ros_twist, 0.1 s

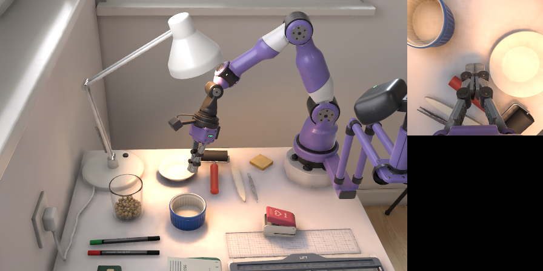R 336 59 69, 25 31 -92, 56 -82 -13, 0. Camera 380 1003 810, -6 -83 -56, -100 6 2

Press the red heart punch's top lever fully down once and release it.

twist: {linear: {x: -0.153, y: 0.158, z: 0.020}, angular: {x: -0.34, y: 0.21, z: 0.32}}
gripper: {position: 0.000}
